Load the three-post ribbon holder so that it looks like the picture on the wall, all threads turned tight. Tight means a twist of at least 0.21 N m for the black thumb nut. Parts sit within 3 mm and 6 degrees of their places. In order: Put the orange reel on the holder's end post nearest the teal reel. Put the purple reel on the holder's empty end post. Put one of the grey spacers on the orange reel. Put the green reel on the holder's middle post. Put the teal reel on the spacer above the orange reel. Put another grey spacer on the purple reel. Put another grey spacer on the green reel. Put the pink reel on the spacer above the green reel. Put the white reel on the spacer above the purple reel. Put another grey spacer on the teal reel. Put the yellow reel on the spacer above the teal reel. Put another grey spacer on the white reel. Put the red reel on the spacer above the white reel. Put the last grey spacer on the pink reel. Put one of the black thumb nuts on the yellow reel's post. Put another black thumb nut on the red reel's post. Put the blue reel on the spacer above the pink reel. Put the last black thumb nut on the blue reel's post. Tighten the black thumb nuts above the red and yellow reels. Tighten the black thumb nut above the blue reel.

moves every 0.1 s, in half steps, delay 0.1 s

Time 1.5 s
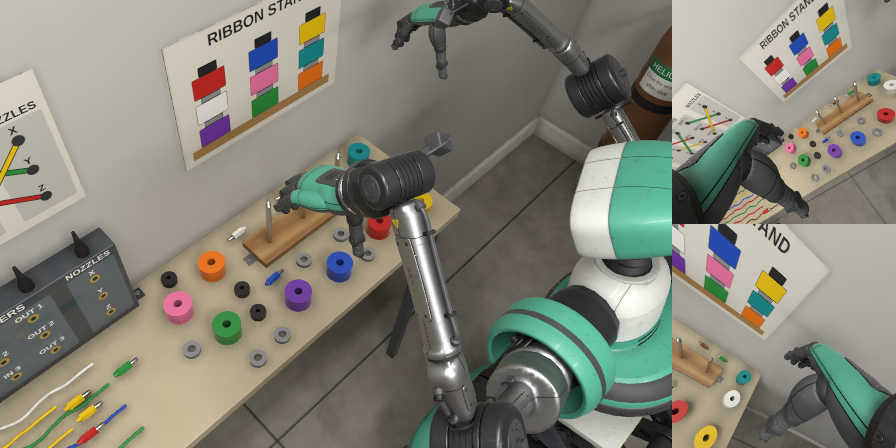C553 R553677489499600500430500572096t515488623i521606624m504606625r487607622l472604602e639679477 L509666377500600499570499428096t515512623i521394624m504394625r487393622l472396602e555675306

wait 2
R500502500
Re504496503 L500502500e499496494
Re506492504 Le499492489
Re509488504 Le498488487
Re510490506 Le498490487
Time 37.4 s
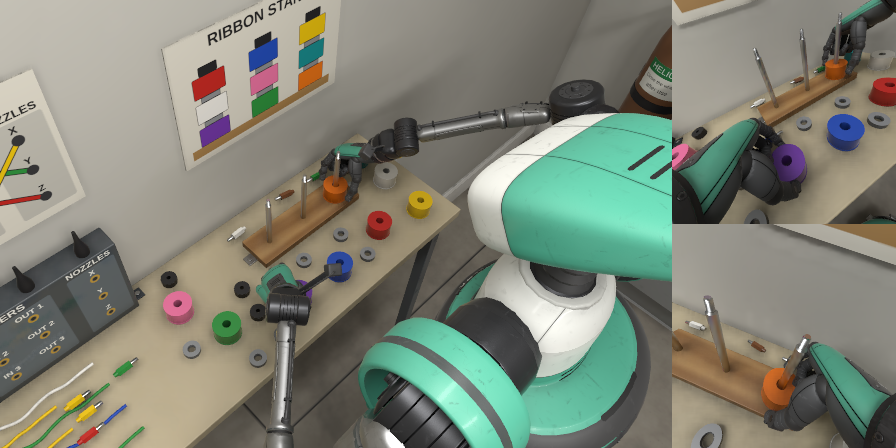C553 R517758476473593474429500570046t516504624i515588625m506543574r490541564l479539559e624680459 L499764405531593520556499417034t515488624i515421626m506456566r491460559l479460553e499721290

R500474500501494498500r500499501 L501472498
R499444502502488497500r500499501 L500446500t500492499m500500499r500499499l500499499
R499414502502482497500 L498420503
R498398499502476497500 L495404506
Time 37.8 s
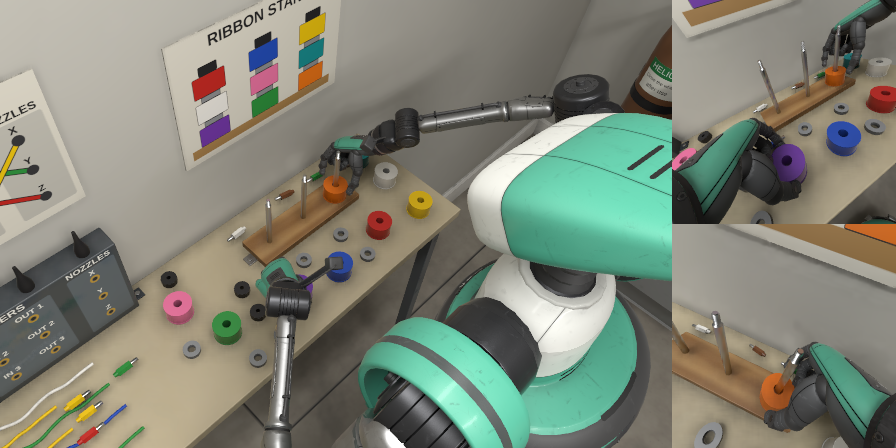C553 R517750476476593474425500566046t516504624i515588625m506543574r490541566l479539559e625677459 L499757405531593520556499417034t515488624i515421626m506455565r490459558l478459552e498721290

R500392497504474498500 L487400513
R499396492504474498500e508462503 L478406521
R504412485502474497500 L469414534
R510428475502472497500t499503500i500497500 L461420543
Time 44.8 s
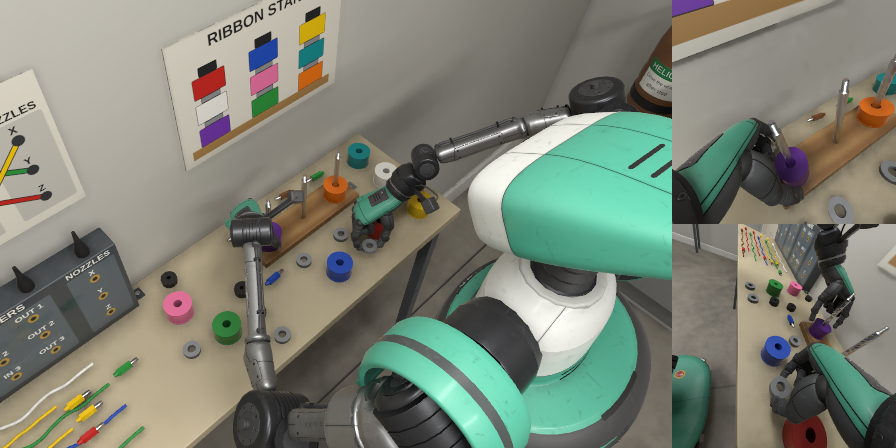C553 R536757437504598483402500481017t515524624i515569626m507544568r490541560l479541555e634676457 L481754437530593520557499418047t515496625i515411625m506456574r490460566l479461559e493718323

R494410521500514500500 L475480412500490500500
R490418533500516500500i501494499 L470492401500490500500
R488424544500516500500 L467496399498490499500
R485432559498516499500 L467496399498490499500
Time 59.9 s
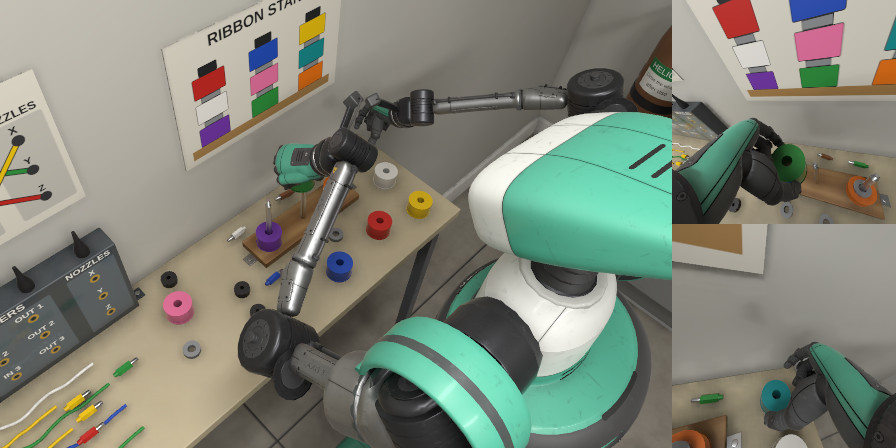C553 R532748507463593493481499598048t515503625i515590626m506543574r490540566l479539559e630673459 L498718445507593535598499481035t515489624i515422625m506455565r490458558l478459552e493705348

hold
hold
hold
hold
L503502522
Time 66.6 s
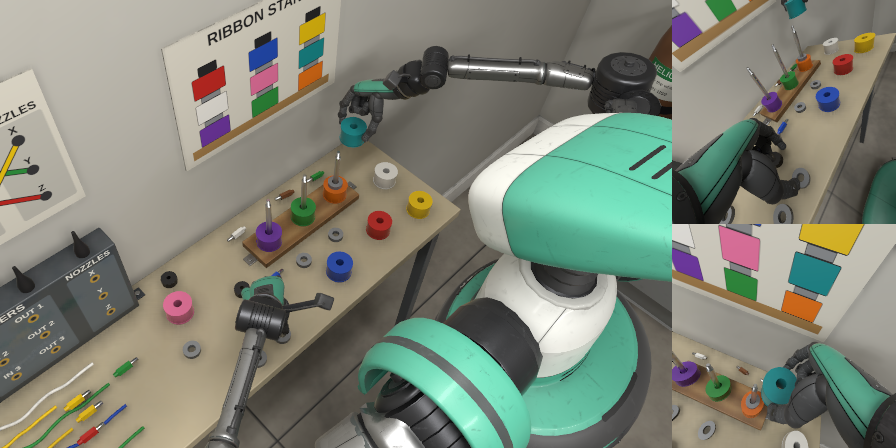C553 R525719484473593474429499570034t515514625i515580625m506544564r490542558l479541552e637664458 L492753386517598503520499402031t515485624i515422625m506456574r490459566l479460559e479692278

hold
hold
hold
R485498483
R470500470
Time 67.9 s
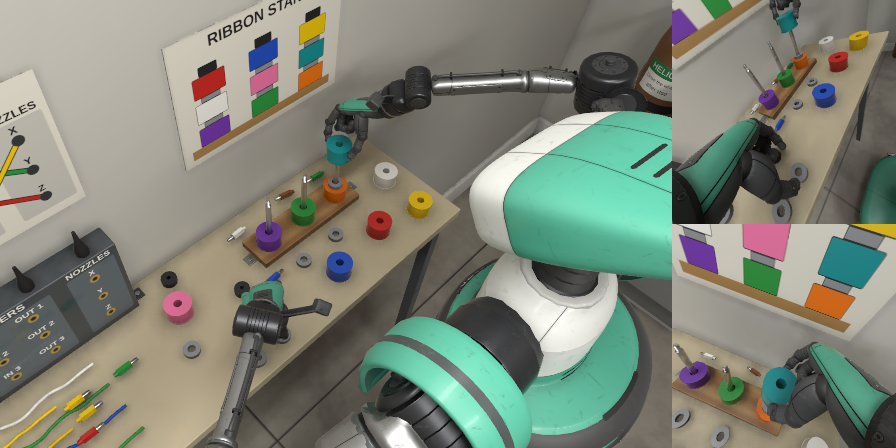C553 R518726476473593474429499570034t515514625i515580625m506544564r490542558l479541552e631665459 L492754385518598502519499402031t515485624i515422625m506456574r490459566l479460559e479691277

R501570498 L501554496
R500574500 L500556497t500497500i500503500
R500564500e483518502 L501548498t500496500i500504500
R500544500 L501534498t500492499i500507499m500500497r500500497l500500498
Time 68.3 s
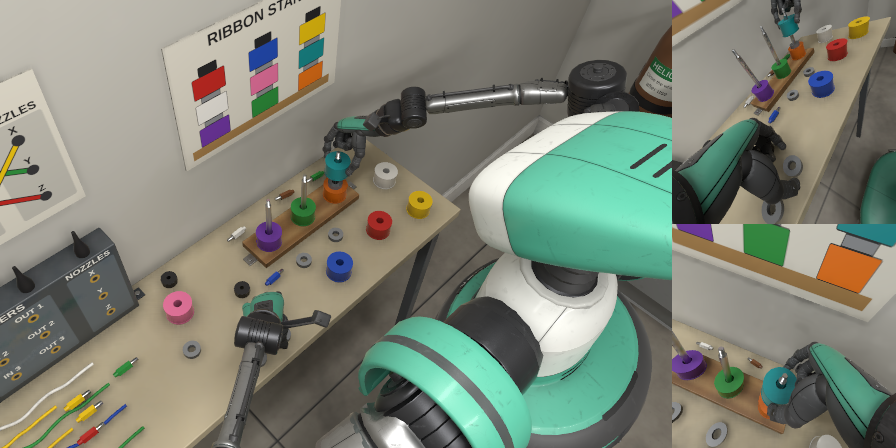C553 R517740476473593474429499570034t515514625i515580625m506544564r490542558l479541552e628670459 L492764384517598501519498402030t515484624i515422626m506456574r490459566l479460559e480695278

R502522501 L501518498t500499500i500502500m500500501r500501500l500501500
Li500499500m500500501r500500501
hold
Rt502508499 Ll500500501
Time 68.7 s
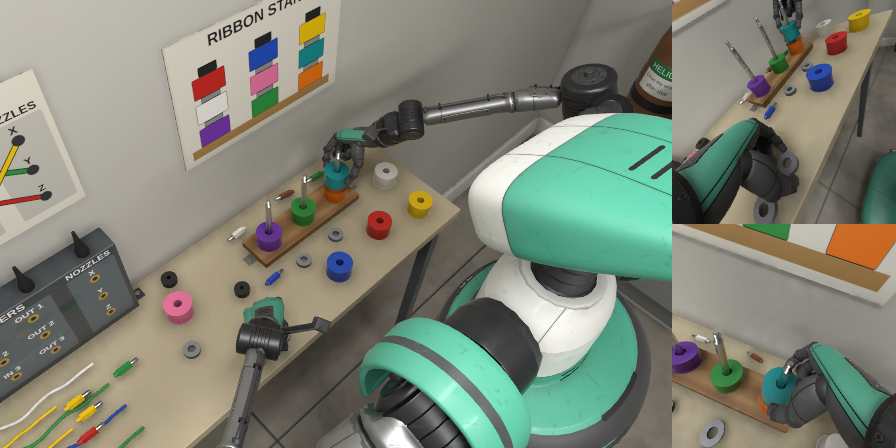C553 R518746476473593474429499570034t515514625i515580625m506544564r490542558l479541552e627672460 L492768384517599502519499402024t515480624i515426625m506457574r490460565l479461559e481697278

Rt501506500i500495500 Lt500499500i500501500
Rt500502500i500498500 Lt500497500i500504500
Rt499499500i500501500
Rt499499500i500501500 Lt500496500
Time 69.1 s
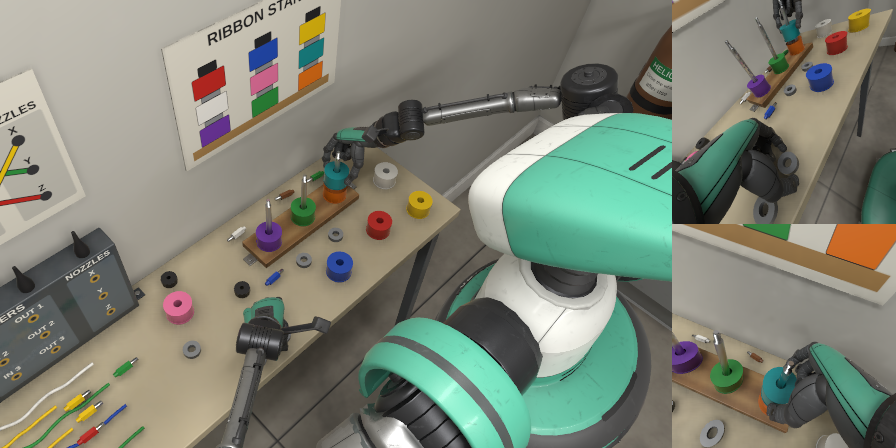C553 R518746476473593474429499570034t516513625i515580626m506544564r490542558l479541552e627672460 L492768384517599502519499402024t515480624i515426625m506456574r490460566l479461560e481697278

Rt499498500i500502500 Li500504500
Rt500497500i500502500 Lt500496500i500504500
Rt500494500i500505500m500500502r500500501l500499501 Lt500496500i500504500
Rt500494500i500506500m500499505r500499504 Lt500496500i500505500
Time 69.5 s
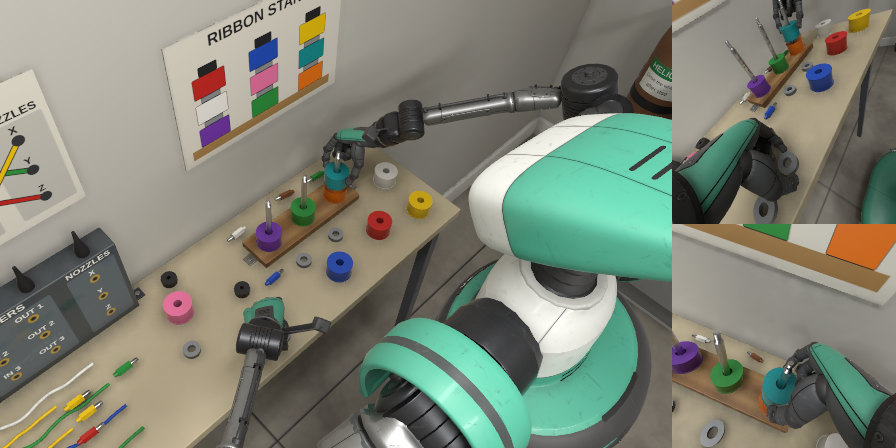C553 R518746476473593474429499570038t515511625i515583625m506544564r490542558l479541552e627672460 L492768384517599502519499402021t515478624i515428625m506456574r490460566l479461560e481697278

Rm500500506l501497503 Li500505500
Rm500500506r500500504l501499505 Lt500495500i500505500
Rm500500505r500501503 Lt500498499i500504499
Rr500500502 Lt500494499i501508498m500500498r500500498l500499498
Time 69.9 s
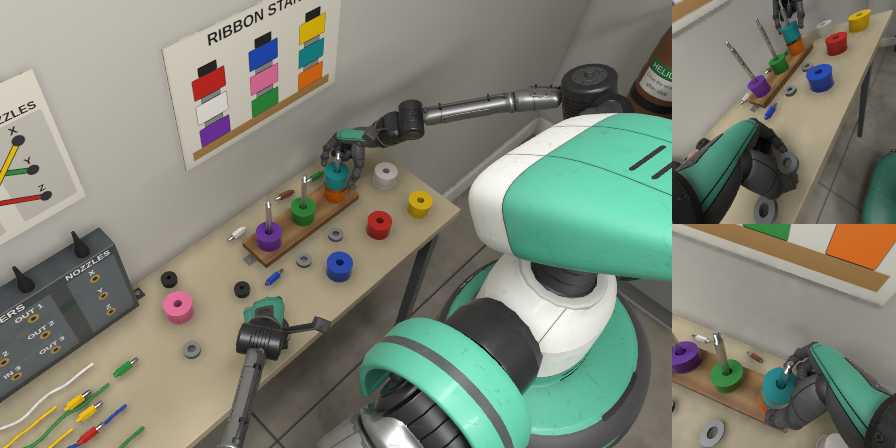C553 R518746476473593474429499570046t515505625i515588626m506544570r490541562l479539555e627671460 L492768385517599502519499402019t515477625i515429626m506456574r490460566l479461560e481697278

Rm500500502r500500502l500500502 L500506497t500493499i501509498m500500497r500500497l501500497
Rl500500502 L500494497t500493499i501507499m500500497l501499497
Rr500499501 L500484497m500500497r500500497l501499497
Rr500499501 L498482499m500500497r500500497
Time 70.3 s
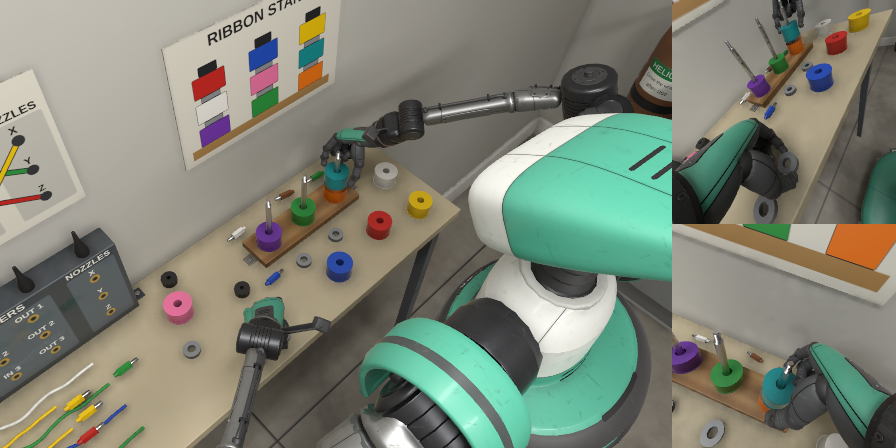C553 R518746476473593474429499570046t515505625i515588625m506544574r490541565l479539559e627672460 L492768384517599501519498402017t515476624i515431625m506456572r490460564l479461557e481696278

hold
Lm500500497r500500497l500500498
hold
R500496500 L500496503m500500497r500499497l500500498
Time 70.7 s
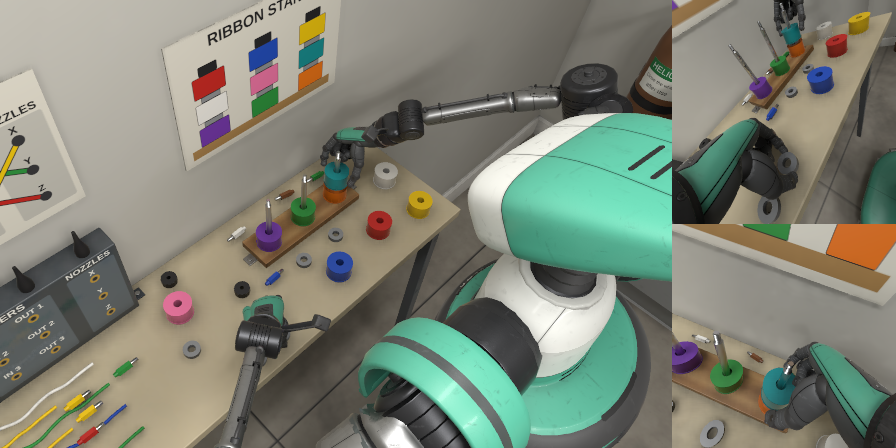C553 R517746476473593474429499570046t515505625i515588625m506544574r490540566l479539560e627671460 L492766384517599502519498402017t515476624i516431626m506456568r490460561l479460555e480695278

R498474499501502498500 L498474506
R498446499501506498500 L496450512
R500418500502508497500 L488432531m500499499r499499499l500499499
R500402497504510495500 L482426552498500499500
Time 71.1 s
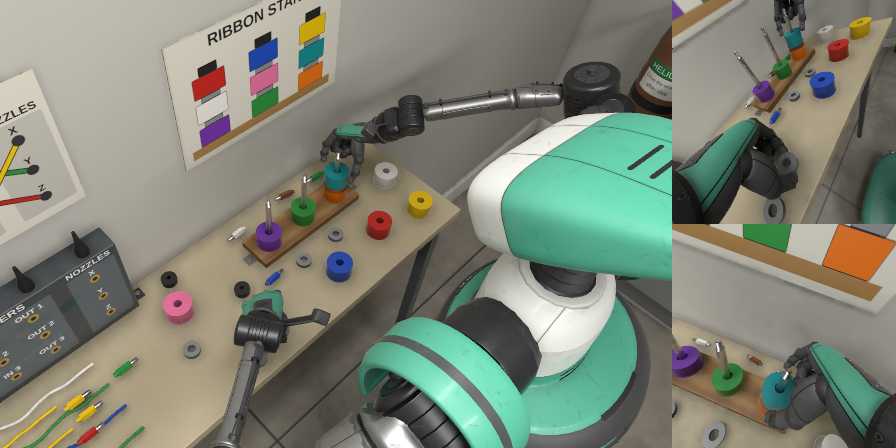C553 R517741476473593475430499572046t515505625i515588625m506544574r490540566l479539560e628670460 L492761385517599502519498402017t515476624i516431626m506456565r491459558l479460553e480694278

R498406486504512495500 L475426574
R500422474504512495500t500501500i500498500e506470499 L472430585e479512580
R501448453504512495500t500507500i500492500 L470432591
R503470434505514494500t500502500i500499500 L469432589
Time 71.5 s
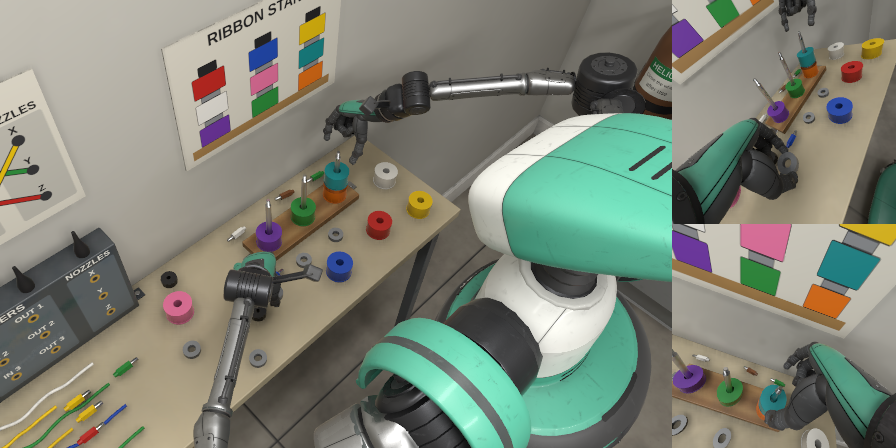C553 R518723474474594480436499577046t515505625i515588625m506544574r490540566l479539560e631664460 L487746399518598501519497402017t515476624i516431626m506455565r490458557l478459552e476696290

R502500416503516492500t500504500i500496500m500500499r500500499l500500499 L470434588
R501520410503516492500t500499500m500500501r500500501l501500500 L470432588
R503544418503514492500t500502500i500496500r500500501 L470432591
R503560434503514492500t500503500i500496500m500500501 L470436591503498500500
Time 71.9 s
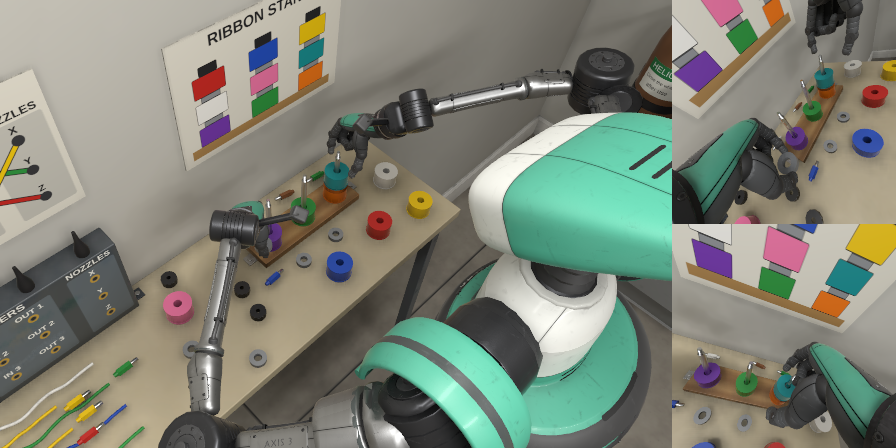C553 R518721459476596485445499584039t515509625i515583626m506544574r490540565l479539559e627664460 L481733417518598501519497402017t515476624i516431626m506455565r490458557l478459552e473696309

R500578457503514492500e452526503 L472446582
R500592474503514492500t500503500e452532500 L476462570
R501600488503514492500t501503500i500499500e452540496 L484494546t502493499
R502600494505514494500t500501500i500497500m500500499r500500499e461542495 L492518524
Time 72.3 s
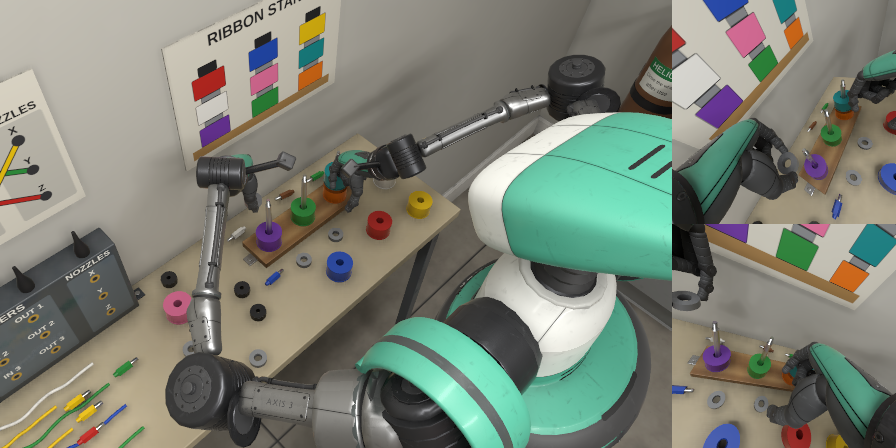C553 R518736449480597490454500589034t515512625i515579626m506544575r490540566l479539560e618669461 L475722434519598501519498402017t515476624i516431626m506455565r490458557l478459552e474692327

R500584497504510495500t501506499i501492499m500500497r500500497l500500498 L496522505
R500560497502508497500t500501500i500499500m500500499r500499500l499500500 L498508499
R501530498t500501500i500503500m500500501r500500501l500500501
Rl500500501
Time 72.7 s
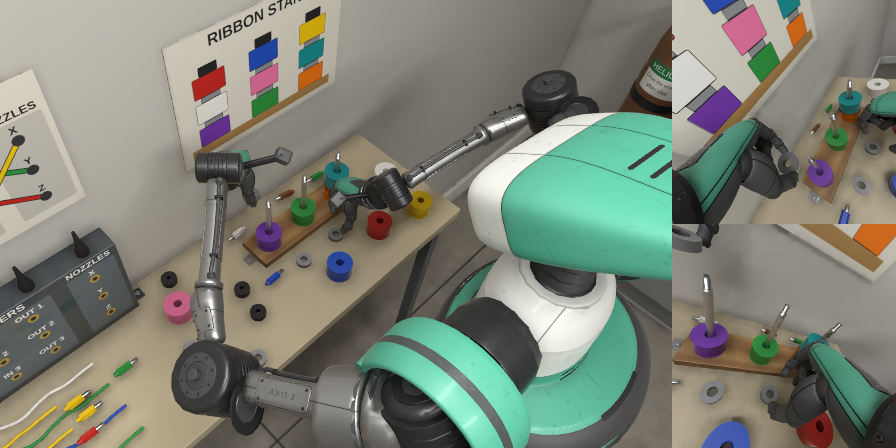C553 R518753448483598493461499592027t515516624i516574625m506544573r490540565l479539558e611677459 L474725437518598502520498402017t517475624i516431626m506455565r490458557l478459552e475693330

R502500501
hold
hold
hold
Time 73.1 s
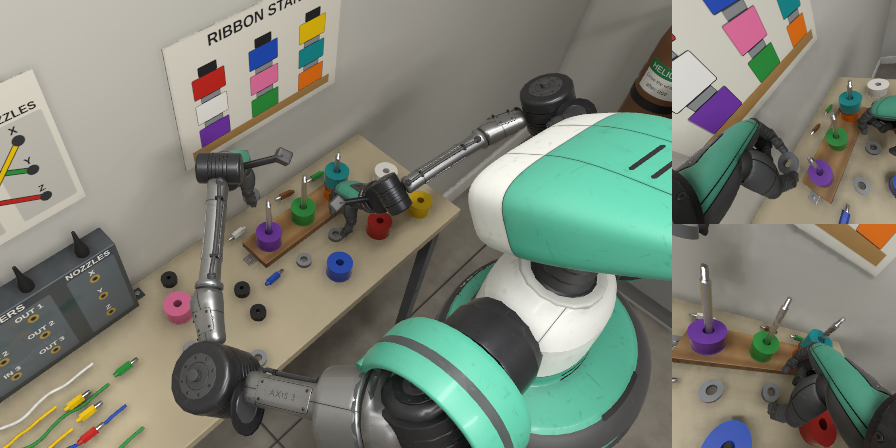C553 R519755448483598494462499592031t515515625i515578625m506544574r490540566l479539560e611678459 L474725437518598502520498402017t517475624i516431626m506455565r490458557l478459552e475693330

L522502504t499494498
L541506509
L545512510
L534518506
L518526503
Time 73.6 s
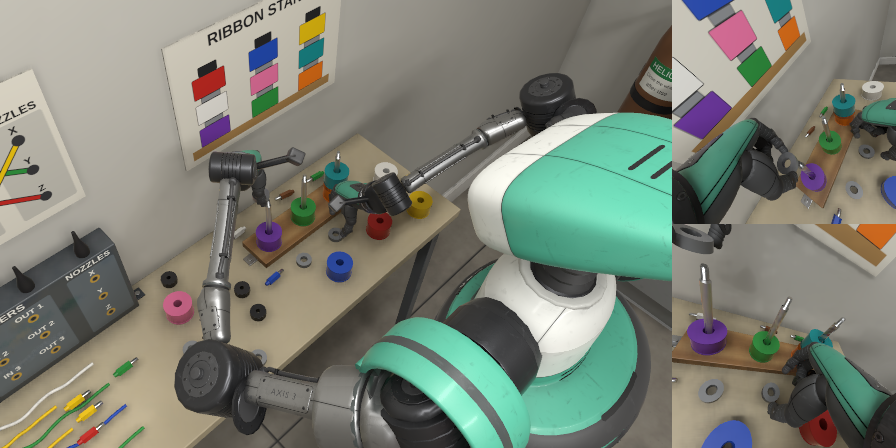C553 R519755448483598494462499592031t515515625i515578625m506544574r490540566l479539560e611678459 L480726439518598502520498402017t515475624i516431626m506455565r490458557l478459552e476694331

L506530499
L498536499
R500502500 L498540499
R499518502 L498554499502500491500
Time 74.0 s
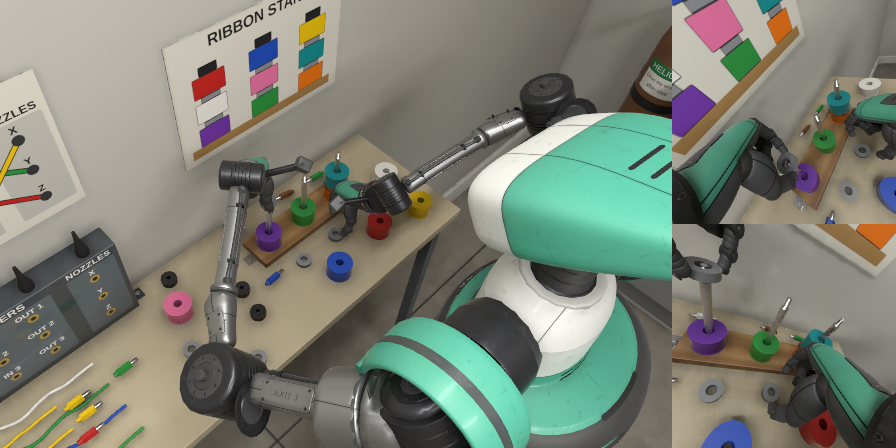C553 R519755448483598494462499592031t515515625i515578625m506544574r490540566l479539560e611678459 L482732439518598502520498402017t515475624i516431626m506455565r490458557l478459552e477697330

R498536503498500499500 L497566500505500481500t501493499i500507498e510522490
R498546503 L494578498504500478500
R497546500t500503500i500497500 L494576498505500481500
R498540499t500504500e491514495 L497562498
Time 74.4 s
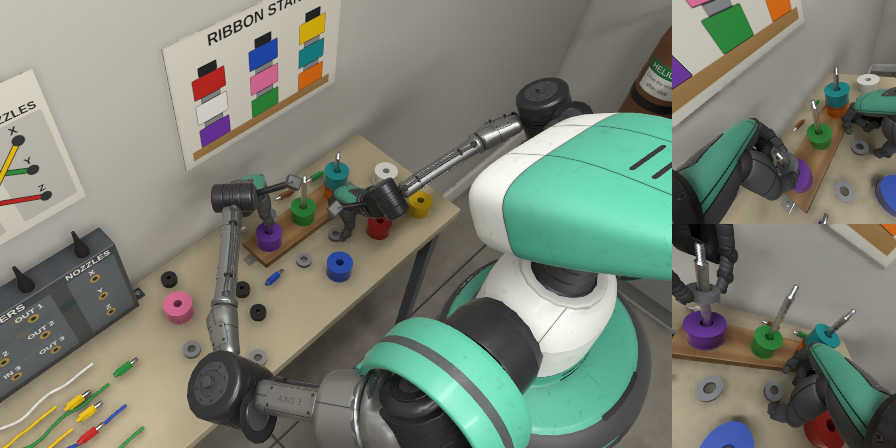C553 R518761449483598493462500592031t515515625i515578625m506544574r490540566l479539560e609681459 L482745439528596504519498402017t516475624i515431625m506455565r490458557l478459552e479701329

R501530498t500508499i500493499m500500497r500500497l500500498e492508497 L498544499501498496500
R500514500t500501500i500499500m500499500r500500499l501500500 L500522500
Rm500500501r500500501
R502506501500500500500l500500501
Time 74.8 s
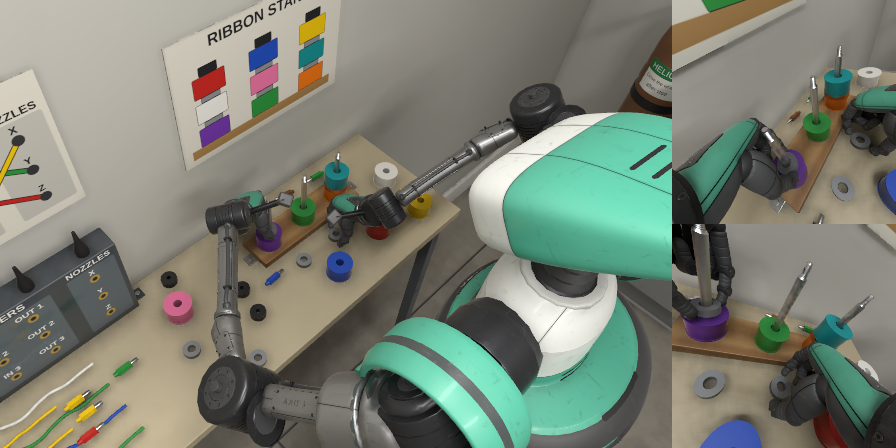C553 R518766449483598493461500592024t515519624i515573625m506544573r490540564l479539559e608683458 L482754439533594505520498402017t517475624i515431625m506455565r490458557l478459552e482704329

Rr500500501
hold
Rt500499500i499502500
Lt498494499
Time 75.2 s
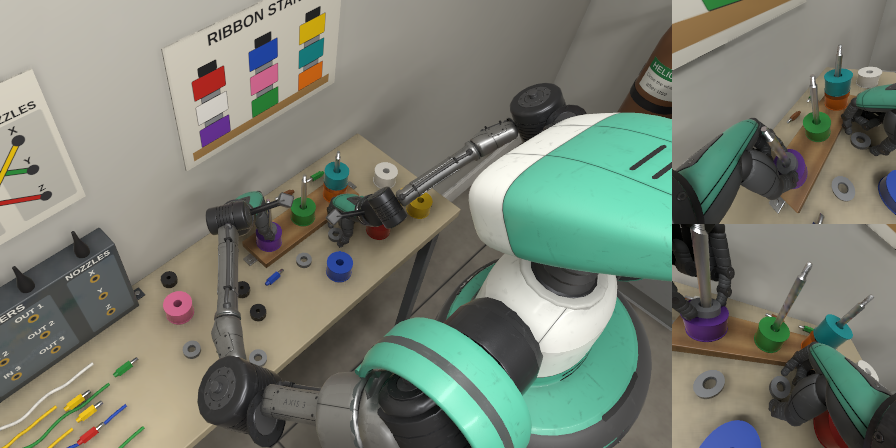C553 R518766449483598493461500592025t515519624i516574625m506544575r490540566l479539560e608683458 L482755439533594505520498402017t517475624i515431625m506455565r490458557l478459552e482704329

hold
Rt500505500i500497500 Lt500497500i501504500
Lt501500500i500499500
Ri500496500 Lt501501500
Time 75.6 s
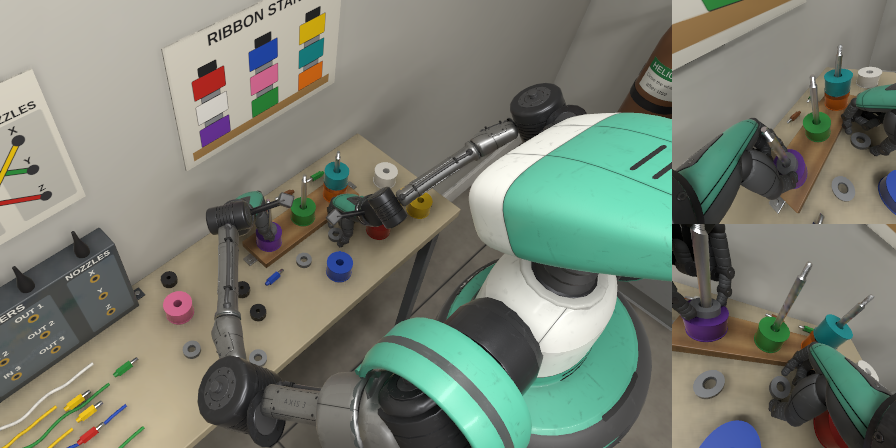C553 R518766449483598493461500592025t515519624i515574625m506544575r490540566l479539560e608683458 L482754439533594505520498402018t516476624i515431625m506455565r490458557l478459552e482704329

Rt500505500i500496500 Lt501501500i500498500
Rt500505500i500496500 Lt500502500i500498500
Ri500496500 Lt500503500i500497500
R500506503t500506499i500496500 Lt499506500i500495500m500501504r500501502l500501502
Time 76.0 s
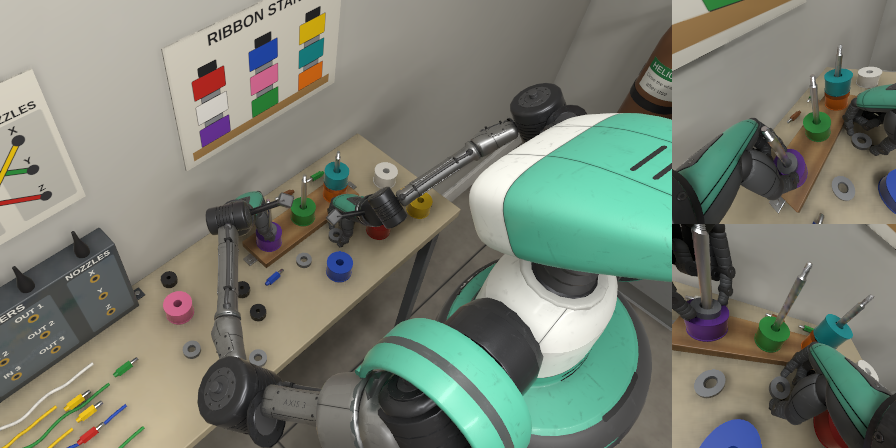C553 R518766449483598492461500592021t515520625i515570625m506544575r490540566l479539560e608683458 L482754439533594505520498402021t517477624i515428625m506455565r490458557l478459552e482704329

Rt500507499 Lt499506500i500495500m500500506r500501504l500501504
Rt500504499 Lm500501507l500501503
Rt500508499i500495499m500500497r500500498l500500498 Lt499502500m500500505l501502503
Ri501494499r500500497l501500497 Lm500500503r500500502l501501503
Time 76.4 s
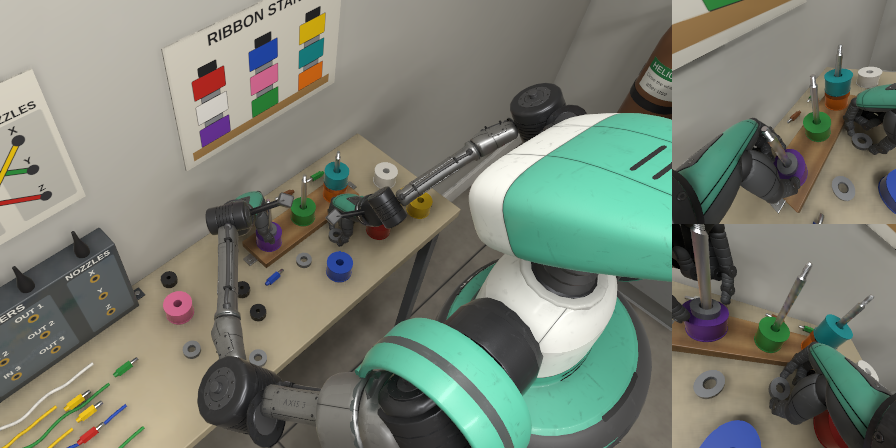C553 R518766449483598493461500592019t515522624i515567625m506544575r490540566l478539560e608683458 L482754439533594505520498402029t516483624i515423625m506456571r490459561l478460555e482704329

Rt501509499m500500497r500500497 Lm500500502r500500502l501501503
R502498501i501494499m500500497r500500497l501501497 Lr500500502
R502486501t500510498m500500497r500500497 Lr500500502l500500502
R500482500t500507499m500500497r500500497l500500498 Lr500500502
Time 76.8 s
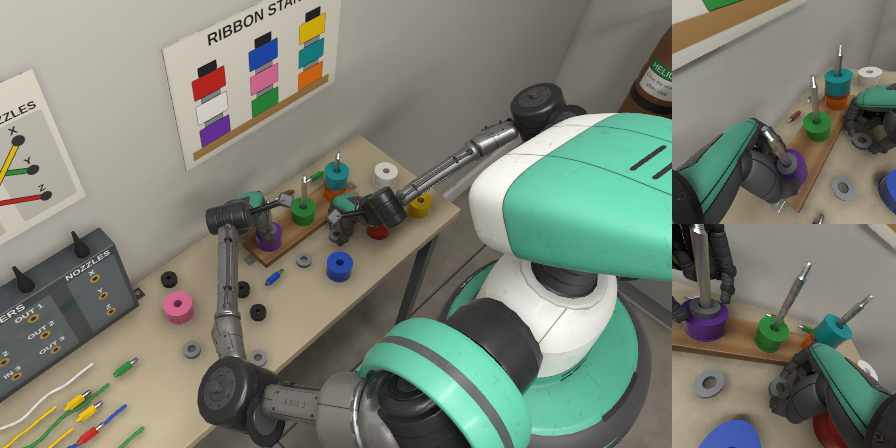C553 R518766449483598493461500592018t515523625i516568625m506544570r490540562l479540556e608682458 L482755439533594505520498402029t515484624i515423625m506456574r490459564l479461558e482704329

R500486500t500505499i500495499m500500497r500501498l500501498
Lr500501501
R500498500l500501500
Rm500500501l500500501
